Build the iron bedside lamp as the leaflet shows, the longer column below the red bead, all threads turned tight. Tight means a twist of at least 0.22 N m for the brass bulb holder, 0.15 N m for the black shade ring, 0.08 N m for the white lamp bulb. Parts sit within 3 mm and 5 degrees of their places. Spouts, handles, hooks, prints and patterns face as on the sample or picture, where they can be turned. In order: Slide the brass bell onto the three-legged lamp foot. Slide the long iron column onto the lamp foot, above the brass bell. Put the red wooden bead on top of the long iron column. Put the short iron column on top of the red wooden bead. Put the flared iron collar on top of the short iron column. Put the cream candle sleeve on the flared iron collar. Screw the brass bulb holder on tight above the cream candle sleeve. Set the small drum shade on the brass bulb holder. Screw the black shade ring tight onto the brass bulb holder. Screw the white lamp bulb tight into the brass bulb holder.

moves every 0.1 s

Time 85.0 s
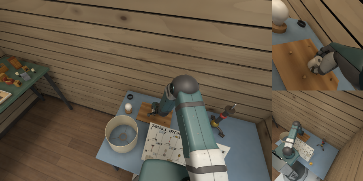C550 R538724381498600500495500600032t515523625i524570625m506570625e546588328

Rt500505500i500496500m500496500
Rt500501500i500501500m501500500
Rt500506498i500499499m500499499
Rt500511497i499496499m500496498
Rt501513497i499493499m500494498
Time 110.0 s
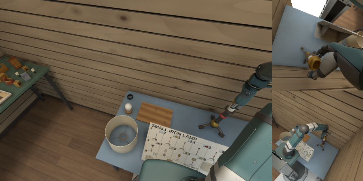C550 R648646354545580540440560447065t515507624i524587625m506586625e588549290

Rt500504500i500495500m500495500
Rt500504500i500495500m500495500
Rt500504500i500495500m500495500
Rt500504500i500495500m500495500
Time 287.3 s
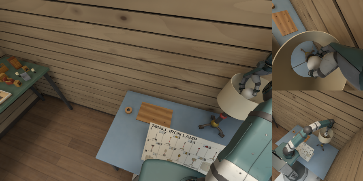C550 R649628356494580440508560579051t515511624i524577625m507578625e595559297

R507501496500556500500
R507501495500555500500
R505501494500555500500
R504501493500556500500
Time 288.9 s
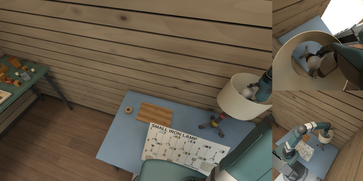C550 R648628353515580558480560423051t516511624i524576625m507577625e586544283

R496501501500537500500
R497501501500524500500
R499501501500511500500
R500501500500503500500
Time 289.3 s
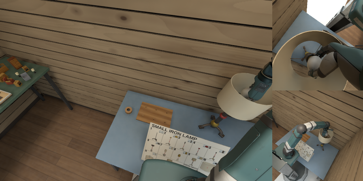C550 R648628353532580551458560432051t515511624i524576625m507577625e585544284

hold
R500501500500500500500
Rt500509500i500495500m500496500
Rt500503500i500498500m500498500
Rt500499500i500501500m500501500
Rt500497500i500503500m500503500
Rt500495500i500505500m500505500
Rt500495500i499509500m500509500
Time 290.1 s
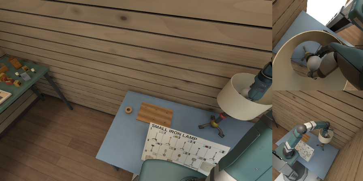C550 R648628353532580551458560432060t515506624i524581626m507581625e585544284

Rt500499500m500507500
Rt500502500i500504500m500504500
R500501500500499500500
R501501499500493500500
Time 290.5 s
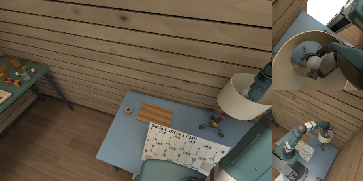C550 R648628353531580552459560431065t515507624i524586626m507586625e585544284

R502501499500485500500
R504501498500472500500
R505501498500460500500
R506501499500452500500
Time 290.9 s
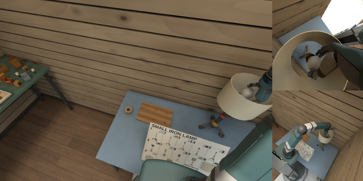C550 R649628353504580560495560420064t515507624i524586626m507586625e586544283

R506501501500449500500
R506501502500448500500
R506502503500447500500
R506501504500447500500
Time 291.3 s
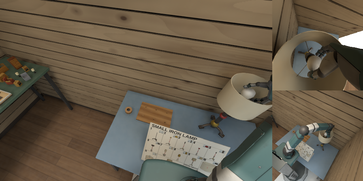C550 R650628353460580545552560440064t515507624i524586626m507586625e591547284

R504501505500447500500
R503501506501447500500
R502501506501448500500
R500501506500448500500
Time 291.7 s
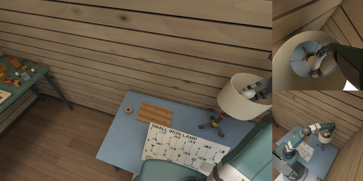C550 R650628354440580504579560494064t515507624i524586626m507586625e596552288

R499501507500447500500
R498501507500447500500
R497502506500447500500
R496502504500447500500
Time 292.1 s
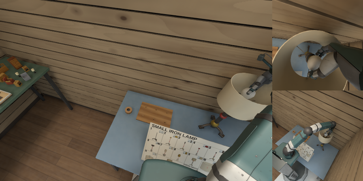C550 R650628355455580460559561553064t515507624i524586626m507586625e598558293

R495501504500448500500
R494501503500448500500
R493501502500447500500
R493501500500447500500
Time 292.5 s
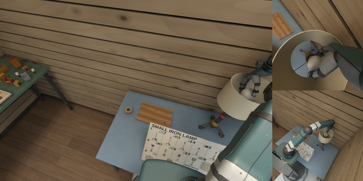C550 R649628356497580440504560580064t515507624i524586626m507586625e596560297

R494500499500448500500
R494501498500450500500
R495501497500455500500
R496501497500466500500
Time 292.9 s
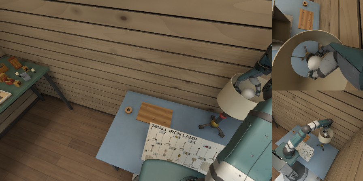C550 R648628355536580452452560564064t515507624i524586626m507586625e592556296

R498501499500478500500
R499501500500490500500
R500501500
hold
hold
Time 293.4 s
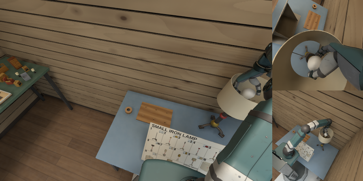C550 R648628355543580457444560557064t515507624i524586626m507586625e591554295

Rt500506500i500496500m500495500
hold
Ri500496500m500495500
Rt500499500i500495500m500495500
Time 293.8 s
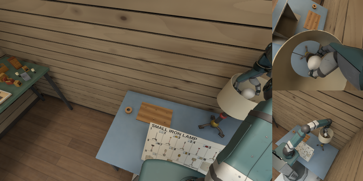C550 R648628355542580457444560557056t515511624i524582626m507581625e591554295

Ri500495500m500495500
Ri500495500m499500500
Ri500495500m500501500
Rt500505500i500499500m500498500
Rt500511499i499496499m500494499
Rt501516498i499493498m500492498
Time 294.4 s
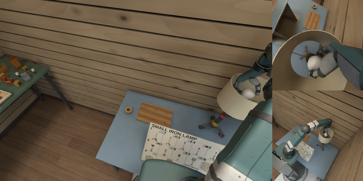C550 R648628355542580457444560557052t515511624i524578625m506579625e591554295

R500501500500503500500t501516498i499492498m500492498
R501501501500510500500t501517498i499490499m500491498
R502501502500521500500
R504501502500534500500
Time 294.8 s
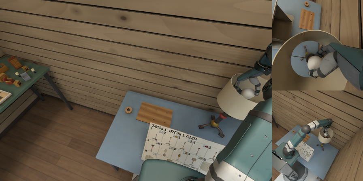C550 R648628356532580449458560568051t515512624i524577625m506578625e592555295

R506501502500545500500
R507501501500550500500
R507501500500552500500
R507501499500553500500
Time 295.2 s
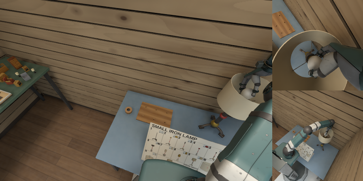C550 R649628356488580441516560578051t515512624i524577625m507578625e596559297

R507501497500553500500
R506501496500552500500
R505501495500552500500
R504501494500553500500
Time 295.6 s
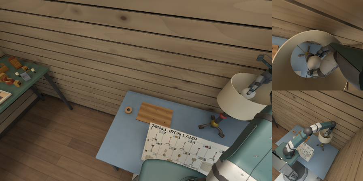C550 R650628355450580467567560544051t516511624i524577625m507578625e598558294

R503501493500553500500
R501501492500552500500
R500501492500552500500
R499501493500553500500
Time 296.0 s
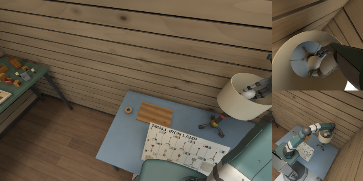C550 R650628354440580506580560492051t516511624i524577625m507578625e596553288

R497501493500553500500
R496501494500553500500
R495501495500552501500
R494501496500552501500
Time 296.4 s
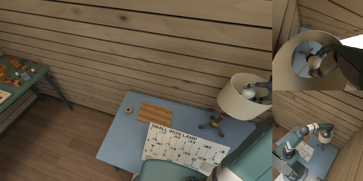C550 R650629354467580551544560434051t516511624i524577625m507578625e591547284

R494501497500553501500
R493501498500553501500
R493501499500551500500
R493501500500549500500
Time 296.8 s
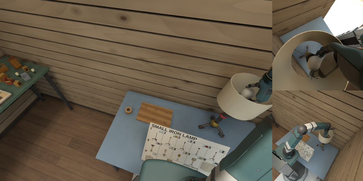C550 R649628353511579560486561422050t510512624i525576625m507577625e586544283

R495502501499541501500t507517499i498492499
R498502502499528501500
R501503501500516500500t511517499
R502503500500507500500
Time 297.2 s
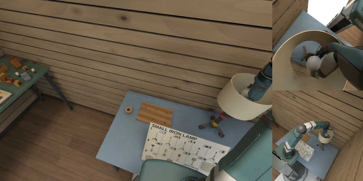C550 R648628353531580552459561432048t508513624i525576625m507575625e585543284

Rt513517499m499494499
hold
Rt514517498
Rt507508500i499496500m500497500
Rt499500500i500499500m501500500
Rt499498500i500502500m501503500
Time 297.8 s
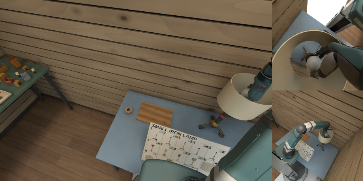C550 R648628353532580551458560432050t508511624i525576626m506576625e585544284

Rt500496500i500504500m500505500
Rt503491500i500513500m500512500
Rt506490500m500512500
Rt506496500i499508499m500508500
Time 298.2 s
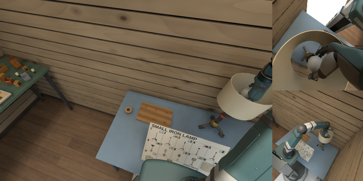C550 R648629353532580551458560432071t512502624i525588626m507588625e585544284

Rt504501500
hold
hold
hold
R500496500
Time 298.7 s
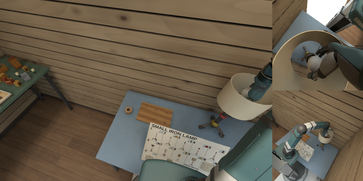C550 R648628353532580551458560432071t514504624i524590625m506589625e585544284

R500490500
R500480500
R500470500
R500464500
